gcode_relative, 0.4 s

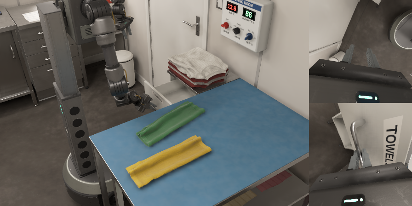R 366 -198 701, 77 3 -64, 64 3 77, 12. L 454 340 980, 26 0 -97, -91 -34 -24, 38. Base. Camera -402 -1751 1959, 36 73 -58, 88 -47 -4

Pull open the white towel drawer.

T1 G91 G1 X-10.0 Y-0.5 Z0.0 A0.0 B0.0 C0.0 S0.3
